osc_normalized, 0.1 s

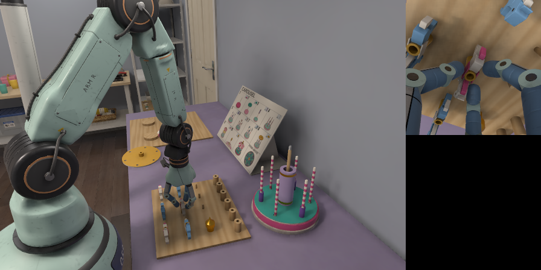R 294 138 53, 0 0 -100, 100 -6 0, 25, tips 0 -21 146, 18 10 146, -18 10 146. Base. Camera 186 -549 616, 24 87 -42, 96 -29 -5

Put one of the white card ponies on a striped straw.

[0.000, 0.000, 0.000, 0.000, 0.000, 0.000, 0.66, 0.000, 0.014, 0.001, -0.013, -0.006, 0.000, 0.016, -0.008, 0.003, 0.000, 0.000, 0.000]
